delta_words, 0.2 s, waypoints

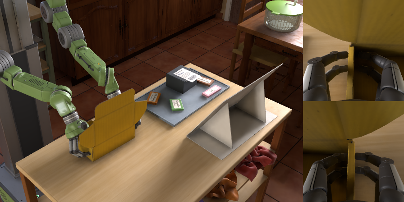R -216 1049 1079, 44 79 -43, -71 1 -71, 5, tips 18 -12 129, 18 9 129, -18 9 128, -18 -13 128. L -61 1040 1218, 42 79 -45, -73 0 -69, 20, tips 18 18 130, 18 -18 131, -18 -18 131, -18 18 130. Base. Camera 1068, 1 59 81, 100 -3 0

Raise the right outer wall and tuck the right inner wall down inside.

R left 2 down 13 near 2 tipnear 3 cw 1 tipright 2 close 5t500503498i500497498m500497499r500503499 L right 1 down 1 near 1 tipaway 0 open 1t500500500i500499501m500500500r500500500 B500500500
